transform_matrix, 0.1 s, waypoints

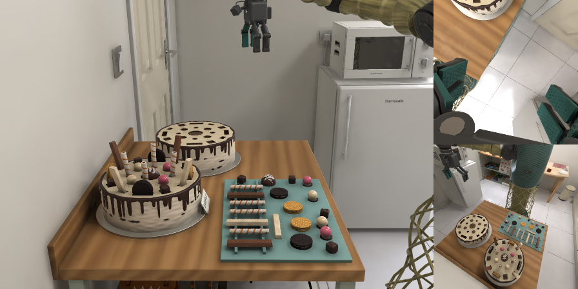R 540 -521 293, -1 1 -100, 0 -100 -1, 112. Base. Camera 979 860 512, -20 -91 -35, -97 22 -2
matrix: 1.000 -0.001 -0.007 0.540 -0.001 -1.000 0.007 -0.521 -0.007 -0.006 -1.000 0.293; gripper: 0.112
base: 0.000 0.000 0.000

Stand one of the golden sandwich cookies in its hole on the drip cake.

matrix: 1.000 -0.001 0.000 0.537 -0.001 -1.000 0.001 -0.514 0.000 -0.001 -1.000 0.297
base: 0.028 0.001 0.061
